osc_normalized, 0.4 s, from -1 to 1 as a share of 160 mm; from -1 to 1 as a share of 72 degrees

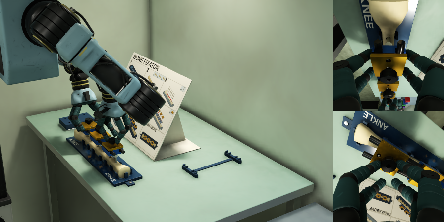R 314 -12 112, 7 4 -100, -51 86 0, 22, tips 18 -19 131, 19 19 131, -19 13 130, -19 -12 130. L 298 169 85, 1 -34 -94, 100 1 1, 47, tips 19 32 131, 19 -31 131, -19 -31 131, -19 32 131. Base. Camera -315 -1367 795, 48 79 -37, 85 -52 0

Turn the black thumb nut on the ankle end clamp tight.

[0.008, -0.026, 0.000, 0.001, 0.004, -0.172, 0.88, 0.000, 0.006, 0.001, -0.006, -0.004, -0.001, 0.000, -0.009, -0.001, 0.000, 0.009, -0.001, 0.000, 0.000, 0.000, 0.000, 0.000, 0.000, 0.44, 0.000, 0.000, 0.000, 0.000, 0.000, 0.000, 0.000, 0.000, 0.000, 0.000, 0.000, 0.000, 0.000, 0.000, 0.000]
